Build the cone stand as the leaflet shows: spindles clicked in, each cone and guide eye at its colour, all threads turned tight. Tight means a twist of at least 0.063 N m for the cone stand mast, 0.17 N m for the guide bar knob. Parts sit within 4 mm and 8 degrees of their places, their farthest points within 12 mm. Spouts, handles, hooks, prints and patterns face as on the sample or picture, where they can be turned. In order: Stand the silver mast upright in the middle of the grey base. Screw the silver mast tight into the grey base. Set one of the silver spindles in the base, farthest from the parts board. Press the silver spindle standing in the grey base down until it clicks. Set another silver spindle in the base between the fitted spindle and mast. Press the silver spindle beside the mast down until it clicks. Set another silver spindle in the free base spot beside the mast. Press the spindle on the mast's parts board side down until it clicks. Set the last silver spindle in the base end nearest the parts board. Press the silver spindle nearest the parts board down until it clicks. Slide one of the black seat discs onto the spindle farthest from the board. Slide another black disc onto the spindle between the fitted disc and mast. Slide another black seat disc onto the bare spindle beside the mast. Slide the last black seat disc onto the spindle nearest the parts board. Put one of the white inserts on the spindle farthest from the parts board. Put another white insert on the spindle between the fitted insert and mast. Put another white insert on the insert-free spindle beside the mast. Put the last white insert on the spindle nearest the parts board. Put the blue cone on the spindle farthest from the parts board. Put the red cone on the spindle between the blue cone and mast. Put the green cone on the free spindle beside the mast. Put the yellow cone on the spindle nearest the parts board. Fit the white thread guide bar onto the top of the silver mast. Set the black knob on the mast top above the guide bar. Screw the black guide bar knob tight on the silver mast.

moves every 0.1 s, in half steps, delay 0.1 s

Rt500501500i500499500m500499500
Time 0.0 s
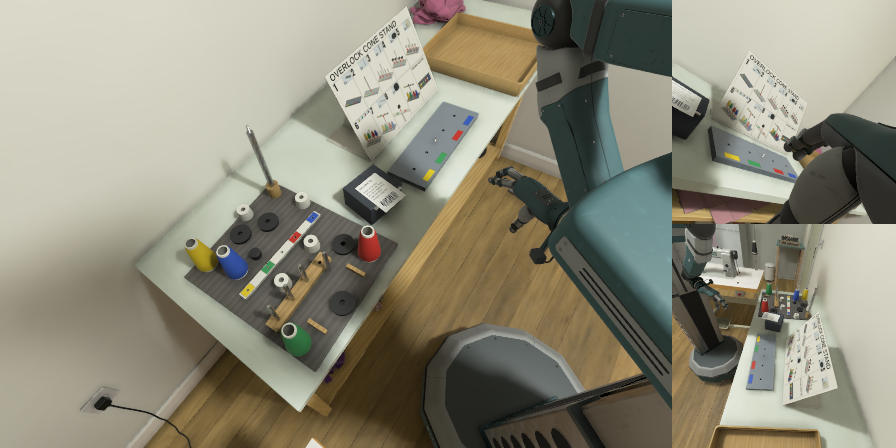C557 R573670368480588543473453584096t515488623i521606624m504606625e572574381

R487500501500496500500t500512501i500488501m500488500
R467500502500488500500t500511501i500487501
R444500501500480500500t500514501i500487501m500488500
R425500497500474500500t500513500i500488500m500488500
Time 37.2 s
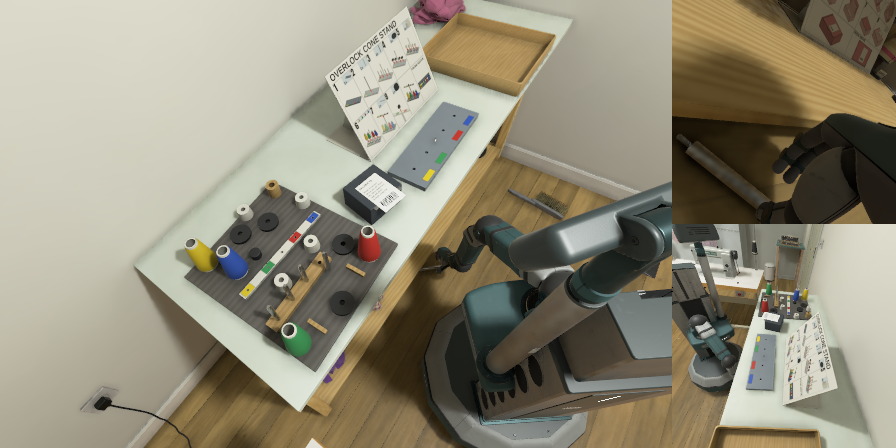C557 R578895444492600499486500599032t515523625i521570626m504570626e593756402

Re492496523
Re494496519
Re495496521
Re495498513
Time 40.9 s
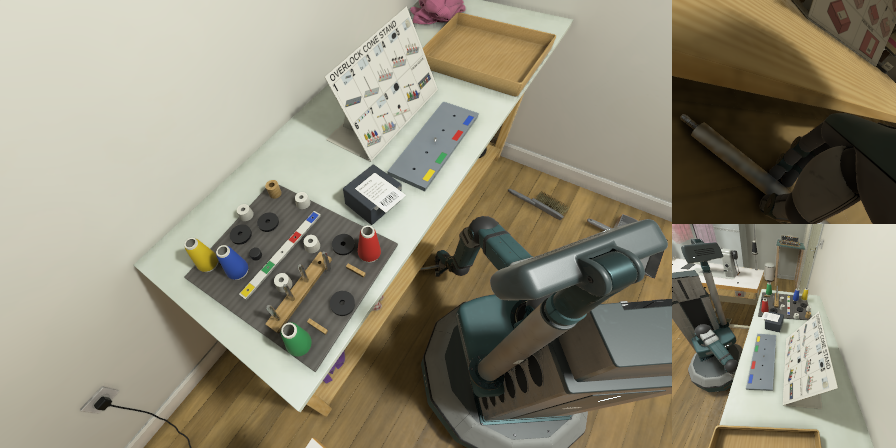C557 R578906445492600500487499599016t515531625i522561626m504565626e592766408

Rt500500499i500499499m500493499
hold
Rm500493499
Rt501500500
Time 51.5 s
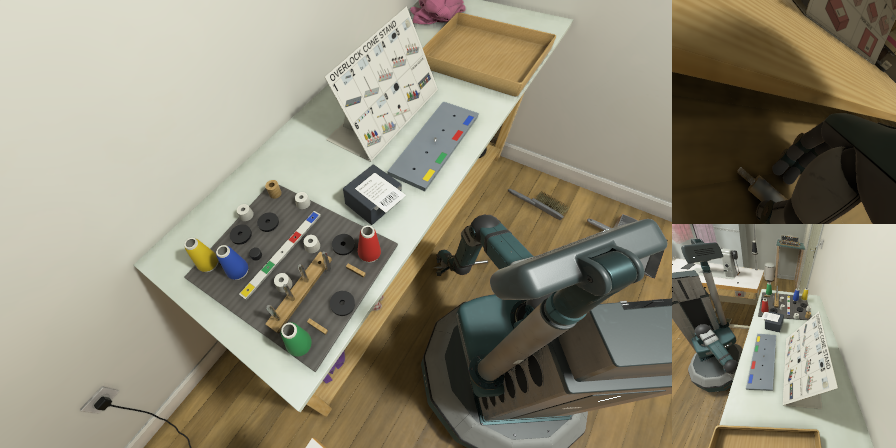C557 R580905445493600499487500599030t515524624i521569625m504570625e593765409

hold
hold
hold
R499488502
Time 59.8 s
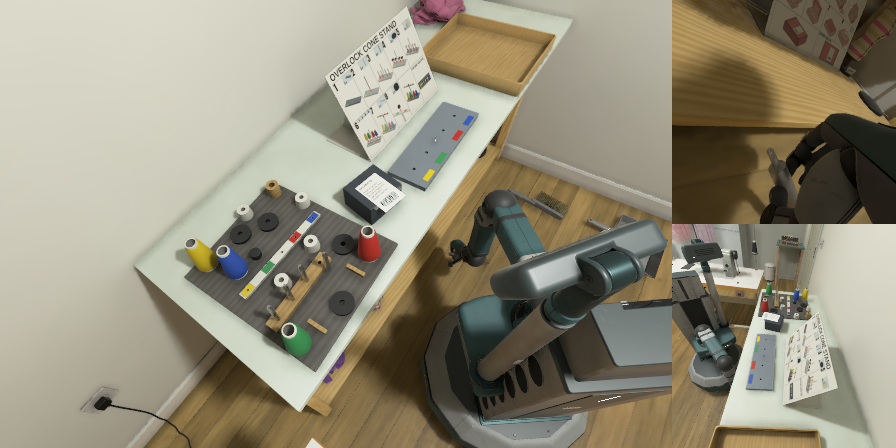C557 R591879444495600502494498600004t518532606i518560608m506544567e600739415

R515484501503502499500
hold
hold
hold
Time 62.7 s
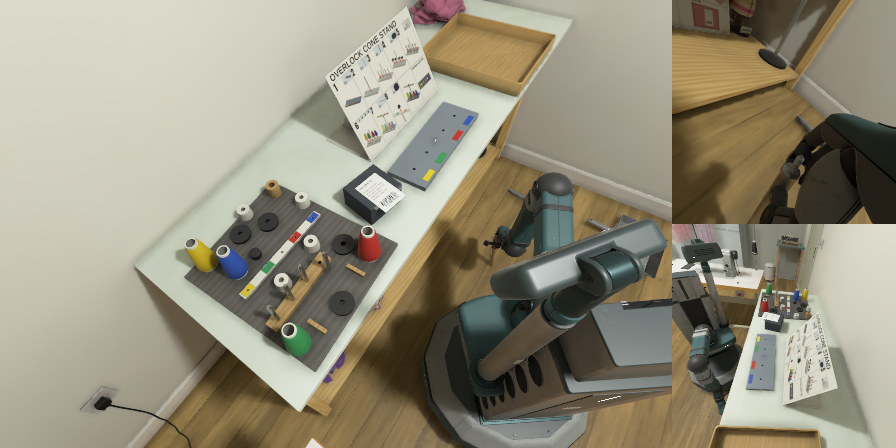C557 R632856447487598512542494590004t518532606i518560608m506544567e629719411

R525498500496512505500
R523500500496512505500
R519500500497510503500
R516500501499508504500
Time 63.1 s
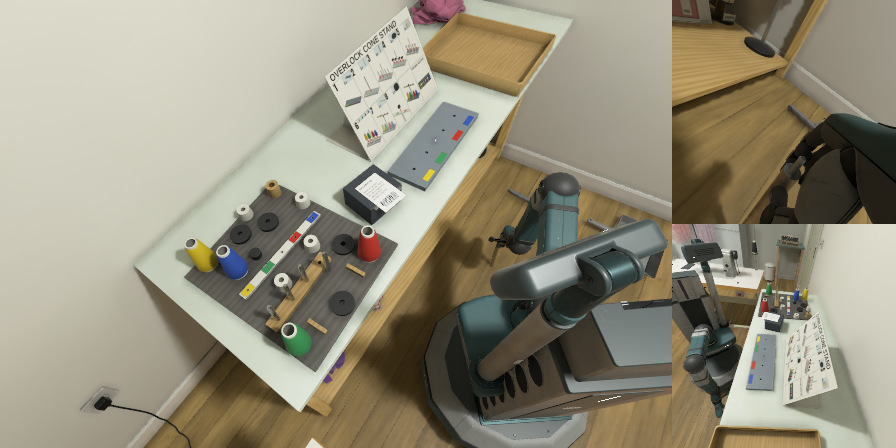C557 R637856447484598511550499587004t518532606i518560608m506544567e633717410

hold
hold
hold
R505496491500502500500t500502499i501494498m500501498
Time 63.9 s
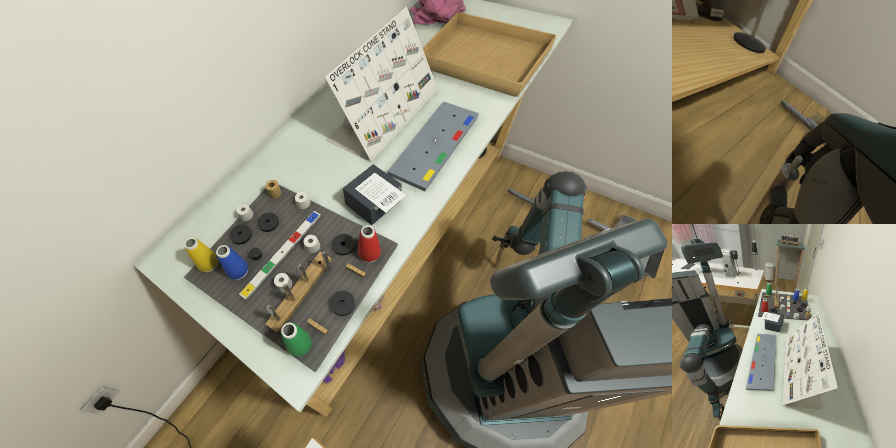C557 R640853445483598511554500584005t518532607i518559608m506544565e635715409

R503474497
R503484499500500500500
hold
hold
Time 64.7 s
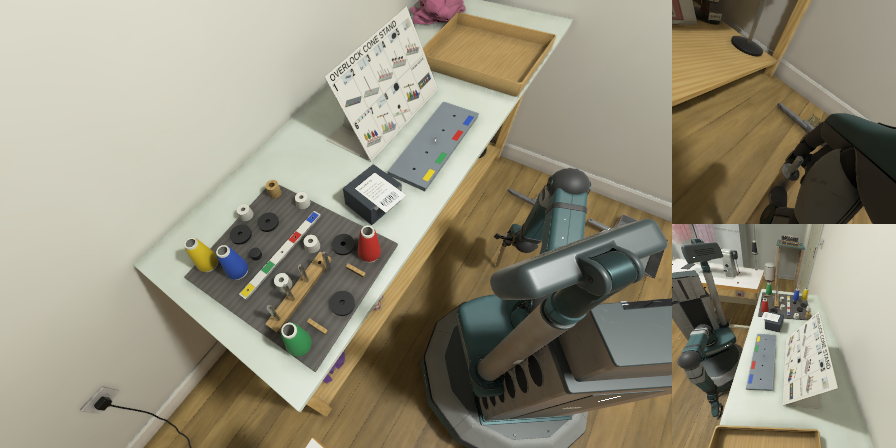C557 R640849444483598511554500584005t518532607i518559608m506545564e635710407

R500480500e500480500
R501474498e500474500
R500468500e500468500
R500462500e500462500
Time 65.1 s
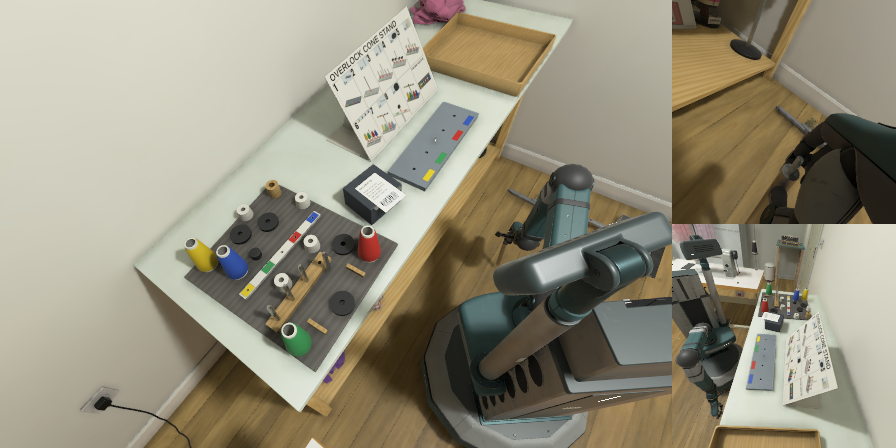C557 R640844444483598511554500584005t518532607i518559608m506545564e635706407

R500456500e500456500
R500450500e501450498
R500446500e499446496
R500452500e499452497
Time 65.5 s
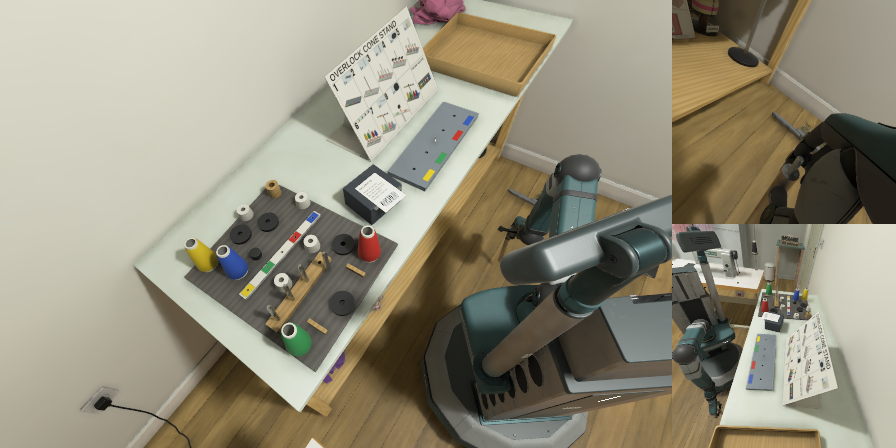C557 R640834444483598511554500584005t518532607i518559608m506545564e635697407

R500460500e500460500
R500462500e502462501
R500456500e500456500
R500456500e500456500
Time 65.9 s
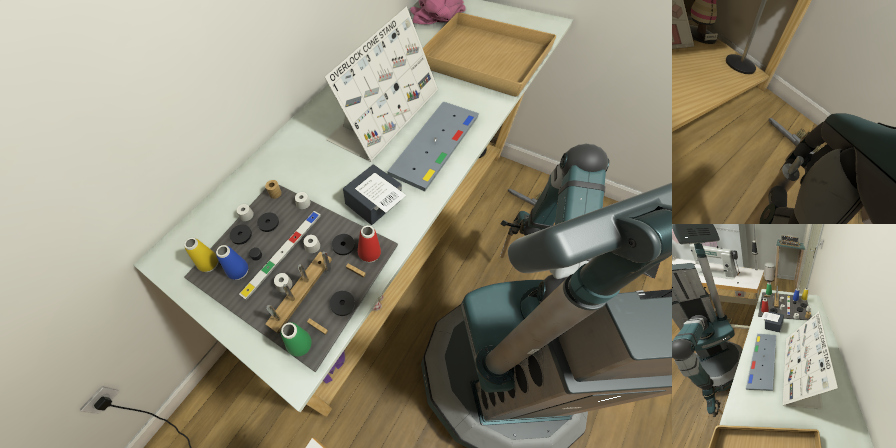C557 R640824444483598511554500584005t518532607i518559608m506545564e635687407

R500456500e500456500
R500456500e500456500
R503454499e501454498
R503458499e501458498
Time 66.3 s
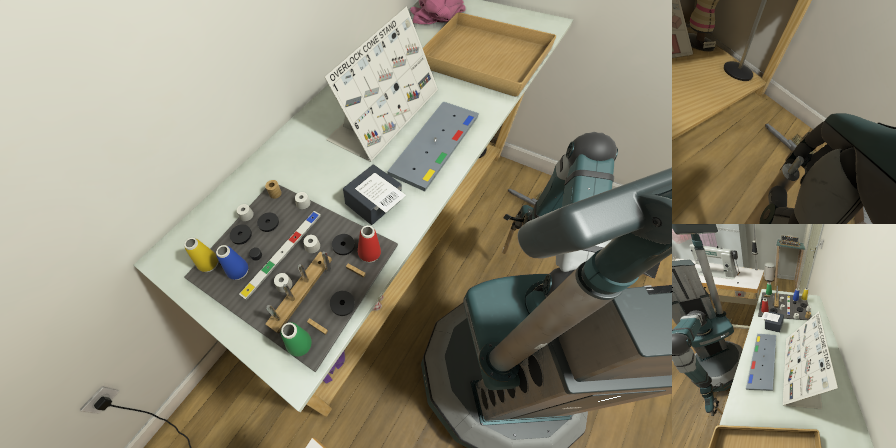C557 R640815444483598511554500584005t518532607i518559608m506545564e635677407

R500464500e500464500
R500464500e499464502
R500458500e500458500
R500458500e500458500
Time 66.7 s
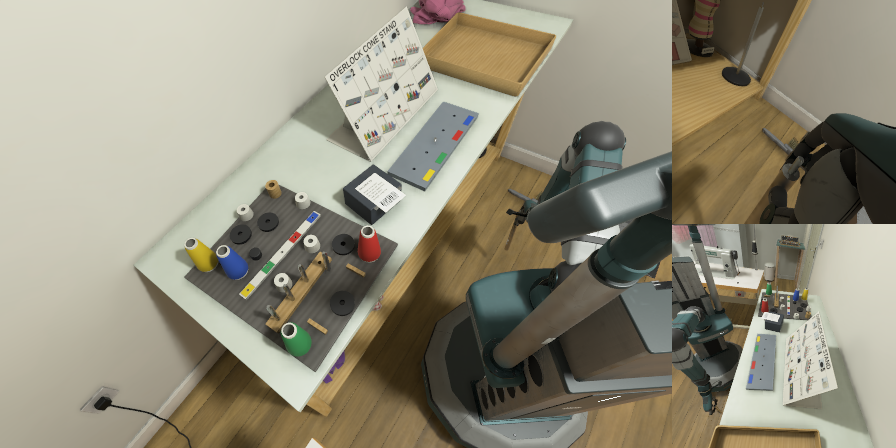C557 R640806444483598511554500584005t518532607i518559608m506545564e635669407

R500460500e500460500
R500460500e500460500
R500458500e500460500
R500456500e500456500
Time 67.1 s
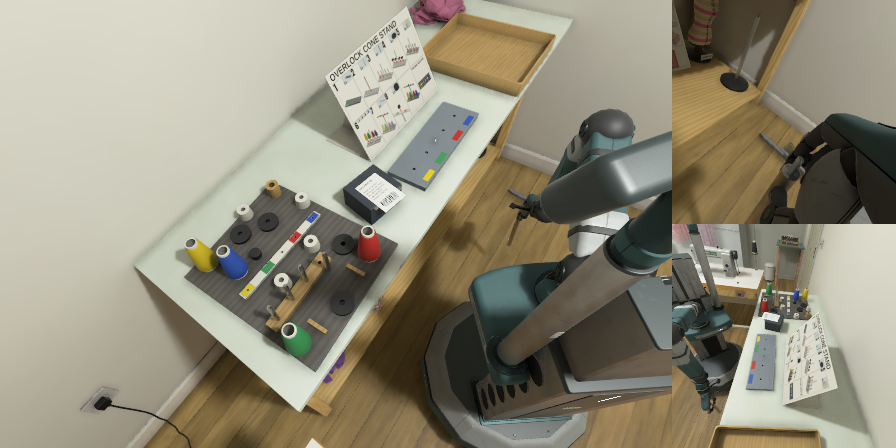C557 R640797444483598511554500584005t518532607i518559608m506545564e635660407

R500458500e500456500
R500460500e500460500
R500460500e500460500
R500456500e501456498
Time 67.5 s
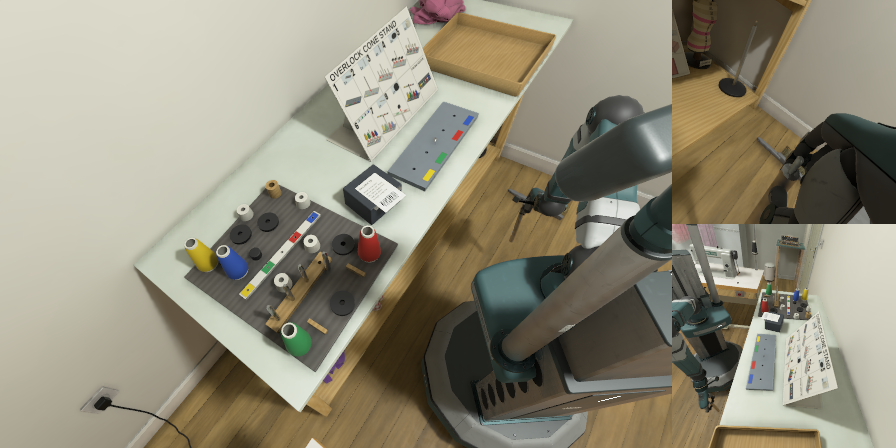C557 R640789444483598511554500584005t518532607i518559608m506545564e635651407

R500458500e501458498
R501462498e500462500
R500464500e502462501
R502460501e500460500
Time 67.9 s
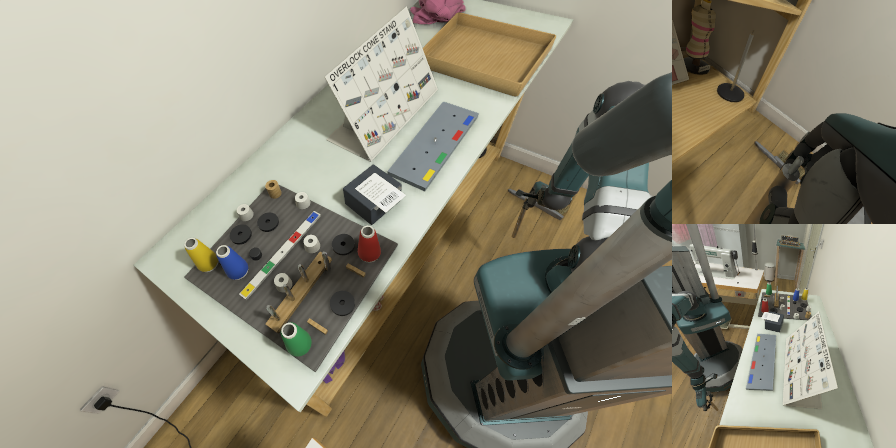C557 R640780444483598511554500584005t518532607i518559608m506545564e635642407

R500458500e501458498
R501460498e500460500
R500458500e500458500
R502458501e500458500
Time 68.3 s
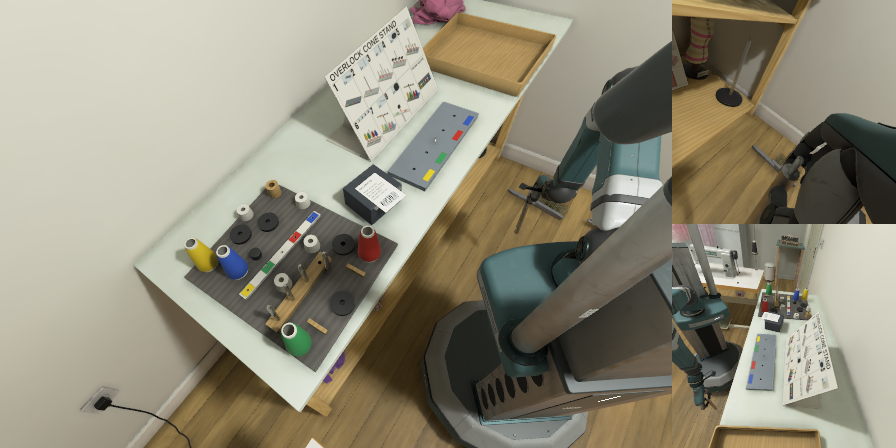C557 R640772444483598511554500584005t518532607i518559608m506545564e635634407

R500460500e500460500
R500460500e500460500
R500458500e500458500
R500456500e500456500
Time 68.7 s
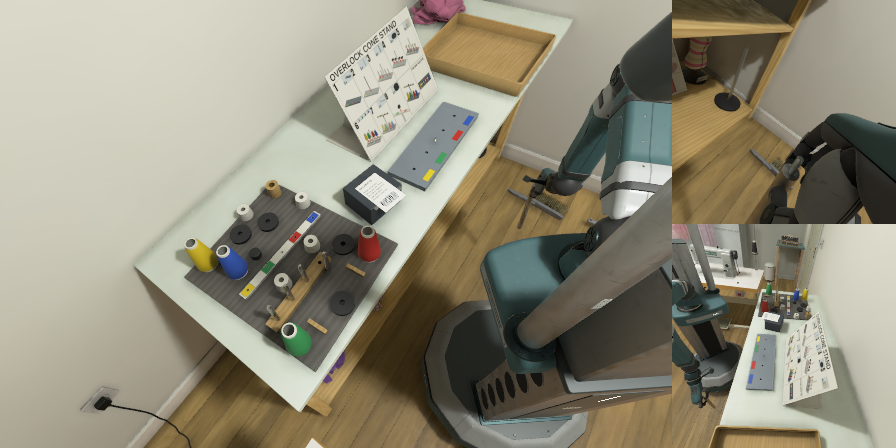C557 R640762444483598511554500584005t518532607i518559608m506545564e635625407

R500456500e500456500
R500460500e500460500
R500464500e502464501
R500470500e501470503
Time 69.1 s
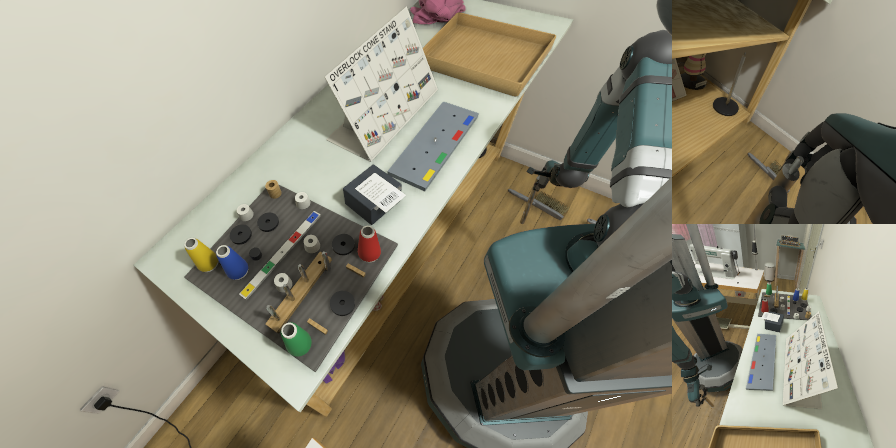C557 R640753444483598511554500584005t518532607i518559608m506545564e635616407

R500478500e501476503
R501484498e502484501
R501490498
hold
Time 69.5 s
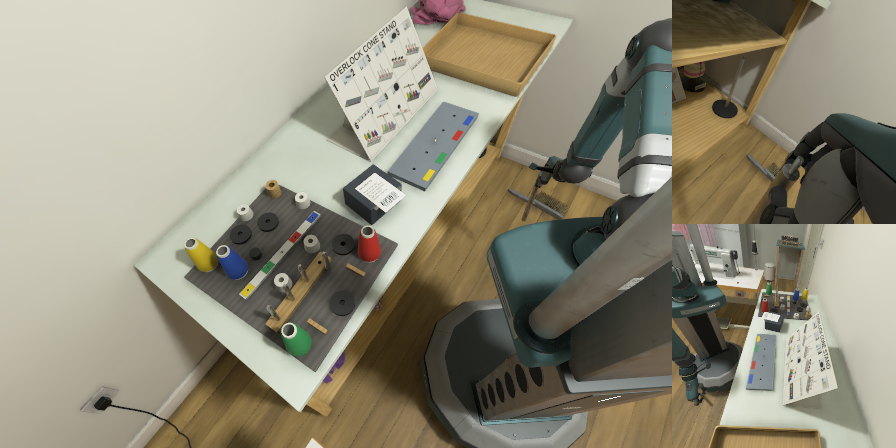C557 R640750444483598511554500584005t518532607i518559608m506545564e635611407

hold
hold
hold
R500490500e500490500
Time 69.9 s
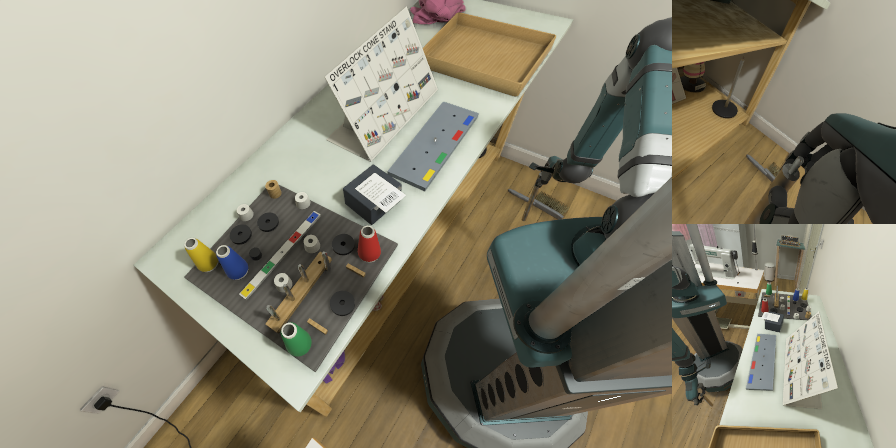C557 R640749444483598511554500584005t518532607i518559608m506545564e635610407

R500478500e500478500
R502464501e500464500
R502452501e501452498
R500442500e499444496
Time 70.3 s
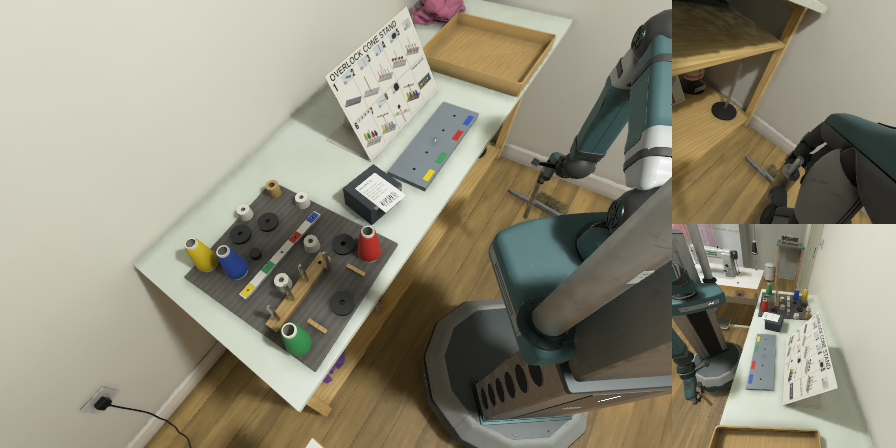C557 R640743444483598511554500584005t518532607i518559608m506545564e635606407

R500446500e499446496
R500456500e501456498
R500462500e500462500
R500462500e500462500
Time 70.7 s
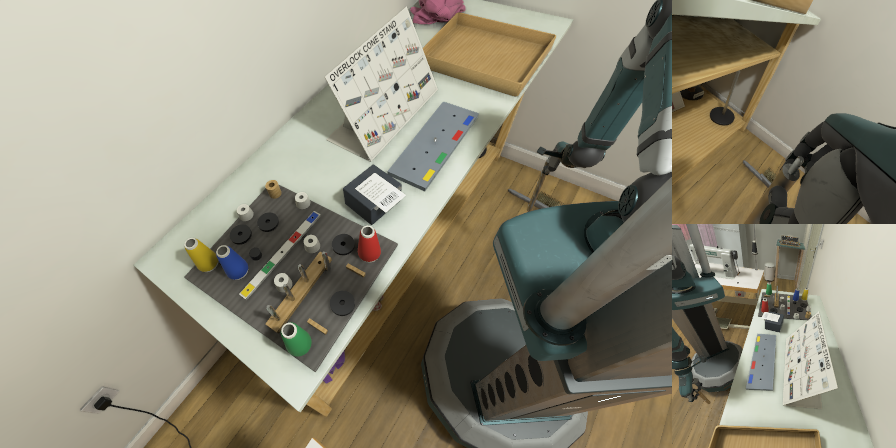C557 R640733444483598511554500584005t518532607i518559608m506545564e635595407

R500462500e500462500
R500462500e500462500
R500462500e500462500
R500470500e501470503
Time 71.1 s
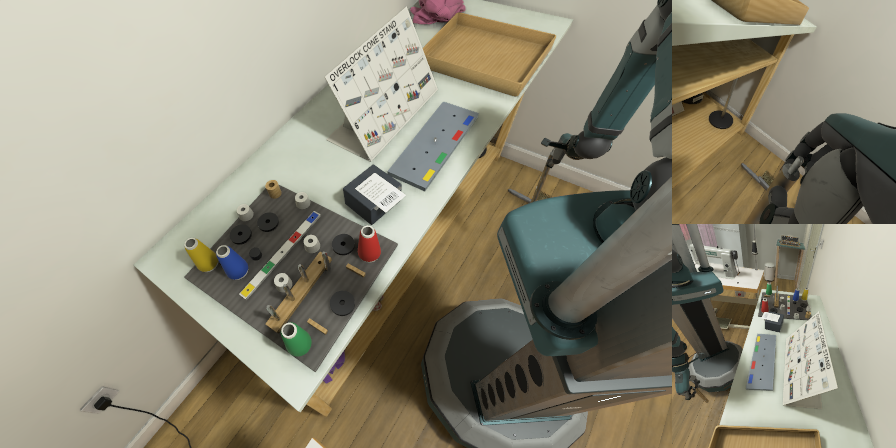C557 R640725444483598511554500584005t518532607i518559608m506545564e635587407

R500484500e502482505
hold
hold
R501498498
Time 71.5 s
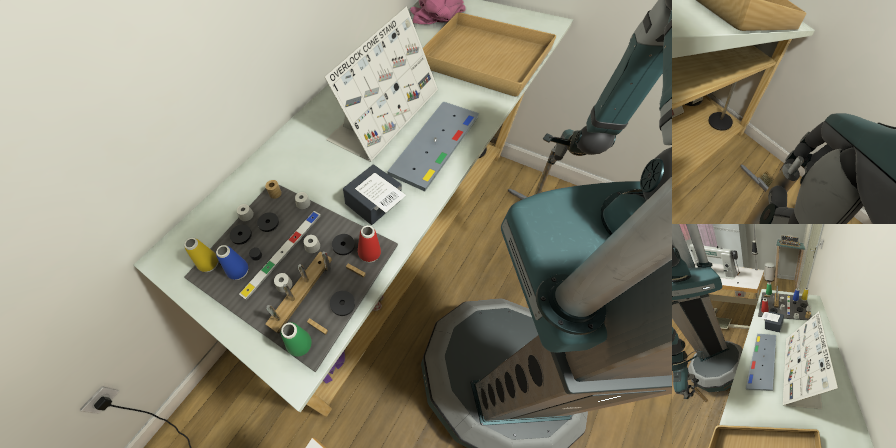C557 R640722444483598511554500584005t518532607i518559608m506545564e635583407

hold
R500496500
R494484500
R485466501500498500500
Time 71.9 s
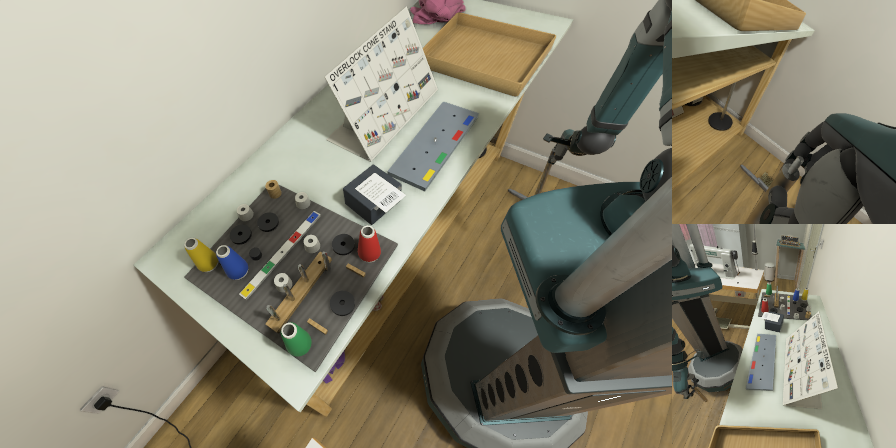C557 R640721444483598511554500584005t518532607i518559608m506545564e635583407

R480454502500496500500
R478454501500496500500
R478454501500496500500
R478454503500496500500
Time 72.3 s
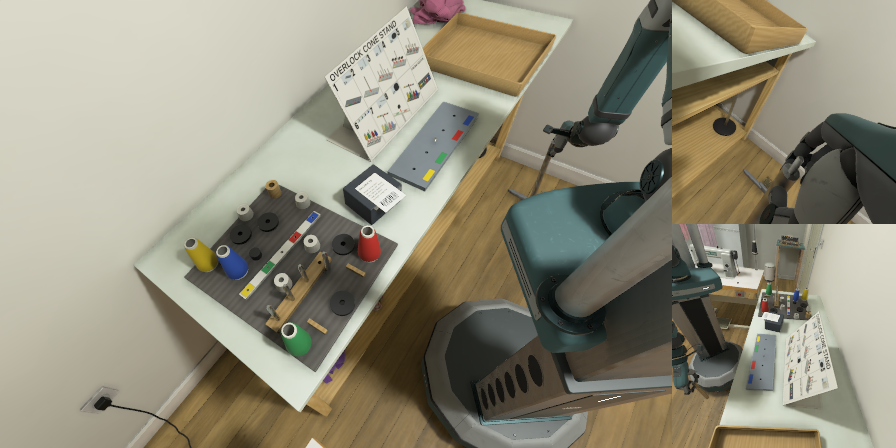C557 R636712444482598511551500586005t518532607i518559608m506545564e632575405

R475448504500494500500
R472442503500494500500
R465436503499494502500
R461428503499492502500
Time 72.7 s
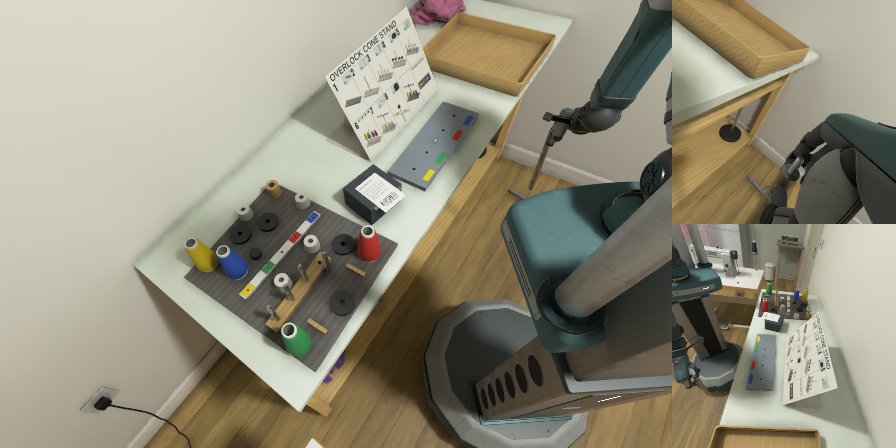C557 R631700445482598511548499588005t518532607i518559608m506545564e627564400

R458426505502492501500
R458426505502490501500
R458426505500490500500
R456426506499490502500
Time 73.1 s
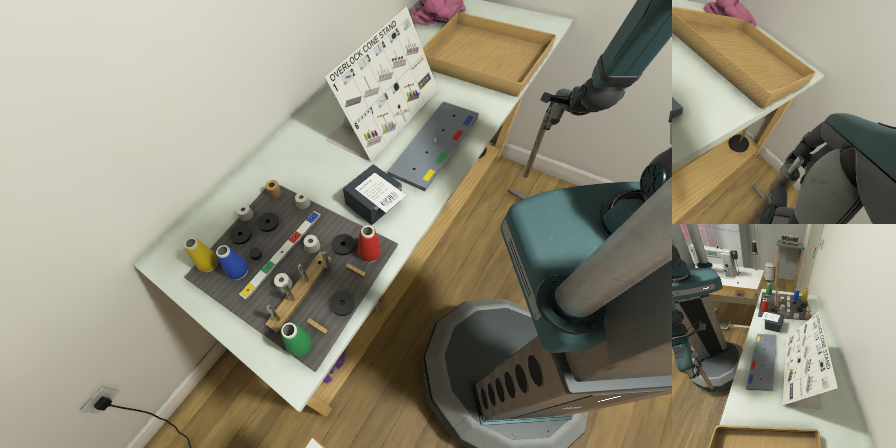C557 R622685446481598510542499591005t518532607i518559608m506545564e621551391

R454428503499492502500
R452428505501490503500
R449430506501490503500
R449432506499490502500
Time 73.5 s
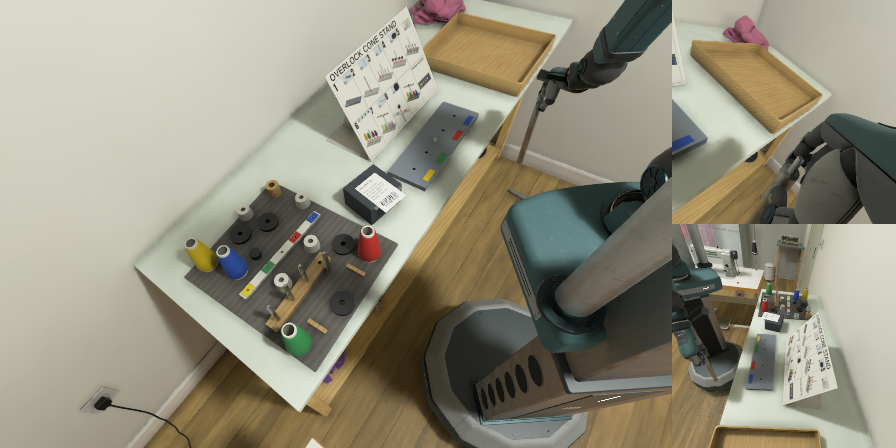C557 R612669447479597509535499594005t518532607i518559608m506545564e615540379

R447432505499488502500
R445432506502488501500
R442434508501488503500
R440438507501488503500
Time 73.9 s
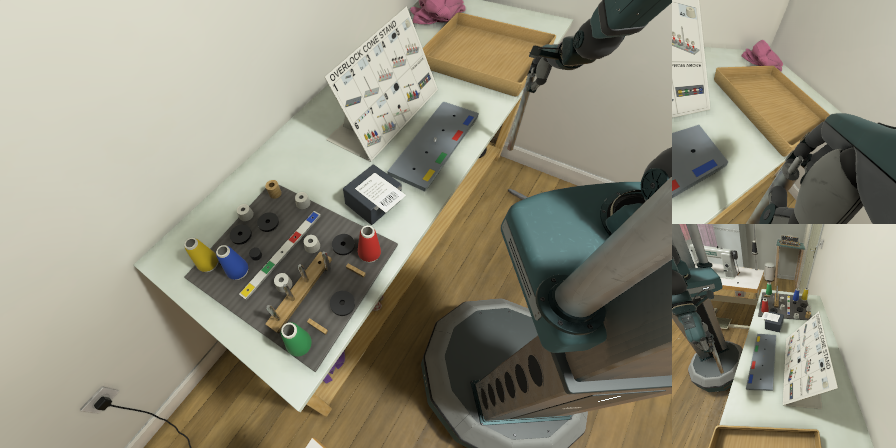C557 R601654448478597508527498596005t518532607i518559608m506545564e610533367

R436442508501488503500
R434444509501488503500
R432448508499486502500
R427452509501486503500
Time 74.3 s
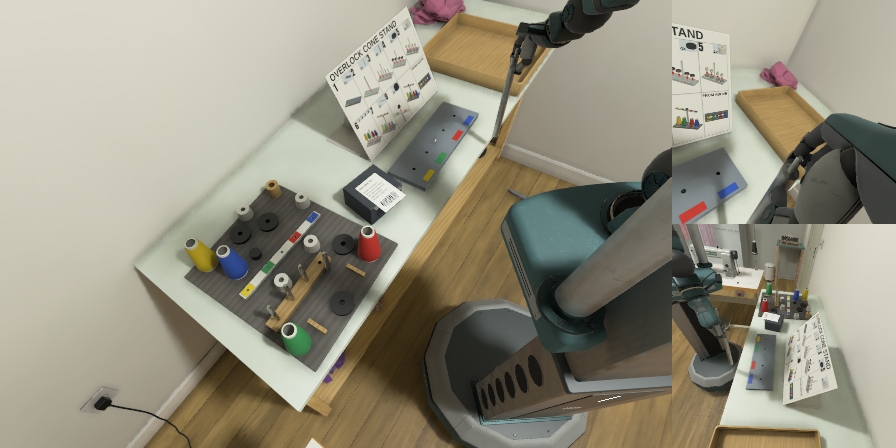C557 R588642450476597506518498598005t518532607i518559608m506545564e607529358

R423460509501486503500
R420468511501486503500
R418476512501486503500
R416486511501486503500
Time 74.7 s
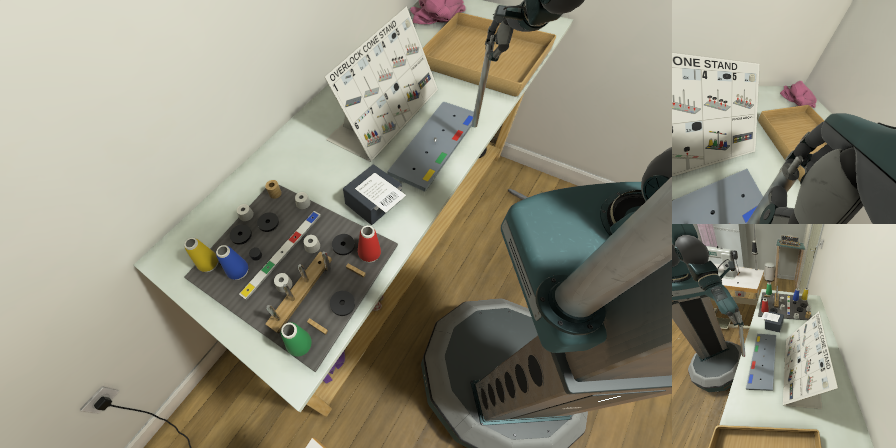C557 R572634452474596504507498600005t518532607i518559608m506545564e605528355

R418500510501488503500
R425516508501488504500
R440532507499492502500
R458544505499494502500
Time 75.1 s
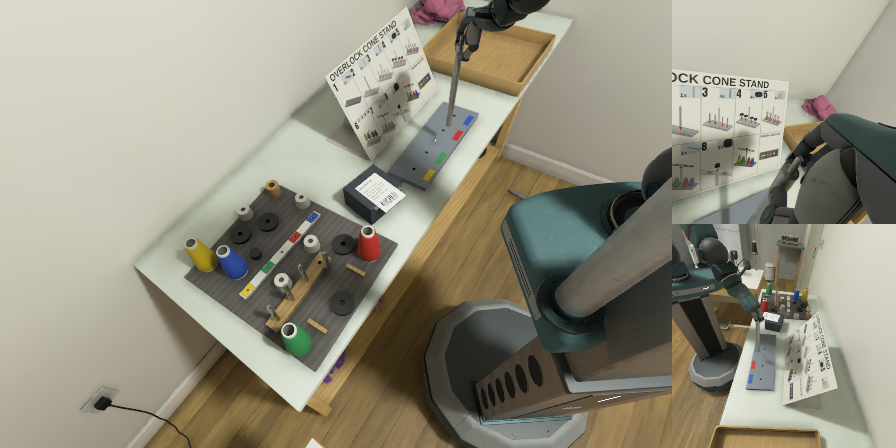C557 R555636454472596502498497600005t518532607i518559608m506545564e600531360

R476542502
R489534501
R496520499
R501508498502500501500
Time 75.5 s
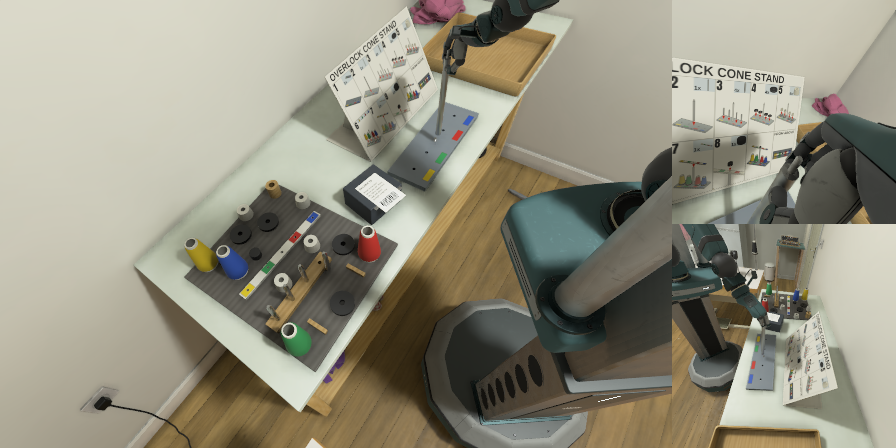C557 R551644455471596501496498600005t518532607i518559608m506545564e595534367

hold
hold
R498502499
R496504501
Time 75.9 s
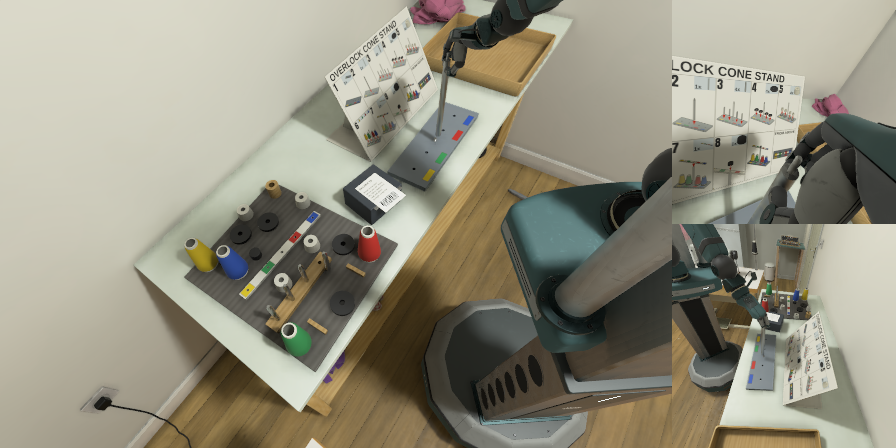C557 R551645455471596502496497600005t518532607i518559608m506545564e595534367

R495506502
R497506503500498500500
R497506501
R496504501
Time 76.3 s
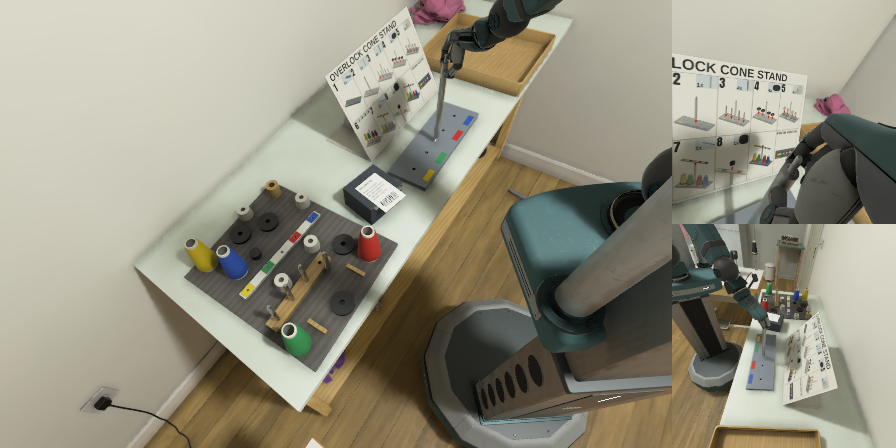C557 R550646455471596501495497600005t518532607i518559608m506545564e594535369

hold
R500500500
hold
hold
